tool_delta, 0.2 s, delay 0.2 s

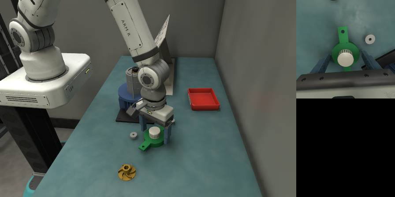R 8 462 456, 0 100 0, -78 0 62, 85. Base. Camera 491, -2 57 82, 100 3 0

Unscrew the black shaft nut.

R492516405500500528460 B500500500
